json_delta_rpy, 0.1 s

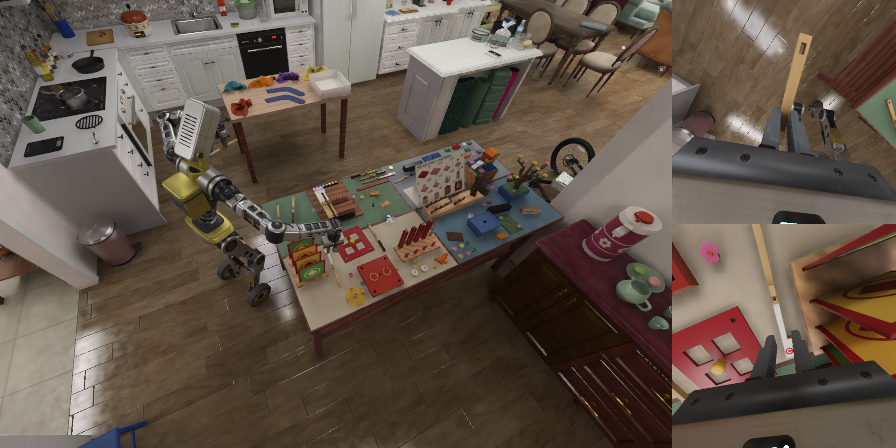R 262 -659 111, -9 6 -99, -84 53 10, 22. L 350 271 283, 0 0 -100, 0 -100 0, 11. Base. Camera -360 -1149 1407, 48 36 -80, 63 -78 3

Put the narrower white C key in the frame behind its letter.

{"right": {"position": {"x": 0.7, "y": 0.0, "z": -1.7}, "rotation": {"roll": 0.3, "pitch": -0.2, "yaw": -0.1}}, "left": {"grip": 0.00}}
